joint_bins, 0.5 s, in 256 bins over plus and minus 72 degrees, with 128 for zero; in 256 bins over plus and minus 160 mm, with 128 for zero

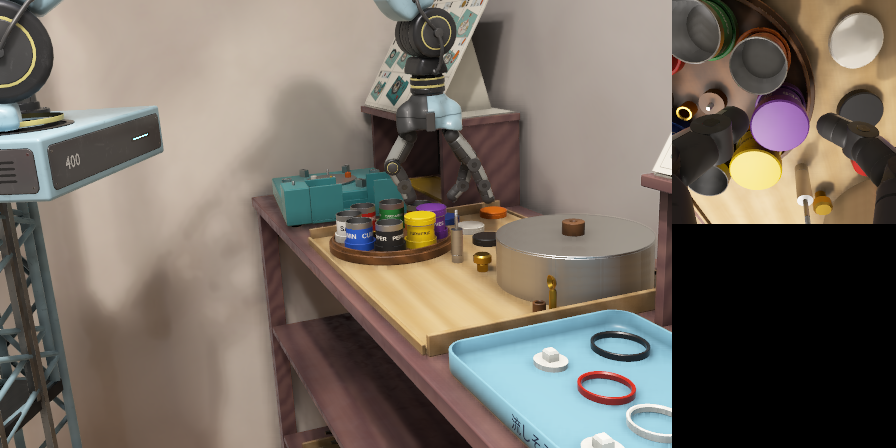R joints -33 42 0 104 3 32 23, 613 365 104, 0 3 -100, 99 12 0, 54, tips 0 -40 175, 30 95 176, 0 37 176, -30 95 176. Torso joints 562. Camera 700 -925 402, -20 95 -26, 98 18 -7

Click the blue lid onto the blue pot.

146 140 155 114 141 125 104 102 128 126 129 128 151 113 128 131 128 128 151 113 128
